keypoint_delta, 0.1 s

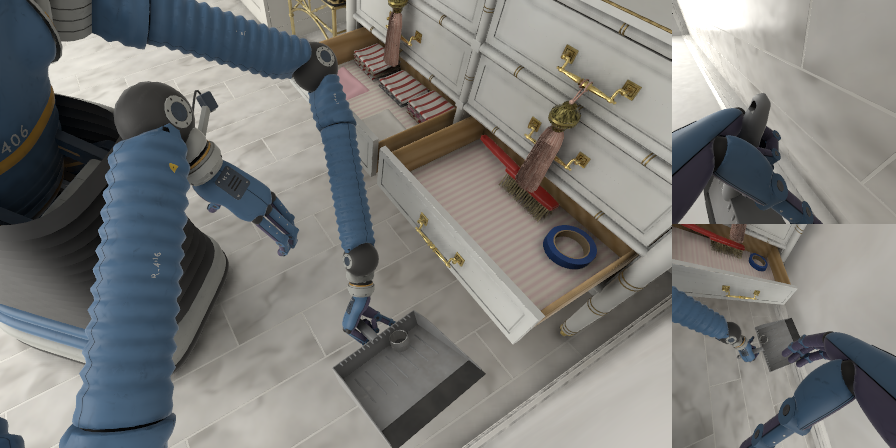R -162 523 372, -17 98 13, 92 20 -34, 116, tips 15 -27 139, 23 111 142, 6 111 142, -11 112 137. L 76 991 318, 59 64 -49, 78 -29 55, 46, tips 11 29 137, 19 -34 67, 5 -30 67, -3 -15 70. Camera 1108, -3 82 57, 100 3 0

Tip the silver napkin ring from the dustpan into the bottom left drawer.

R500500500i500500500m500500500r500500500 L499493504505497502498500497t500499501i500498499m500496498r501502497
